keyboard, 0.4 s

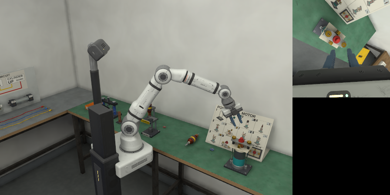R 539 768 1414, 43 90 -5, 90 -43 11, 32. Base. Camera 1899, -1 38 92, 100 3 0

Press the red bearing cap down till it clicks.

esc
